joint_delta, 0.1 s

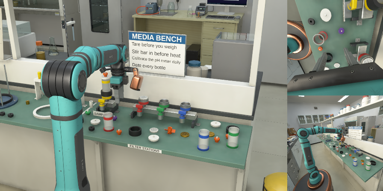R joints -6 -2 104 0 78 91, 628 61 145, 0 -1 -100, 100 10 0, 54. Camera -781 -561 796, 87 31 -38, 33 -94 -1

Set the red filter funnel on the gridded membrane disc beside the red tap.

R462459562507481496500
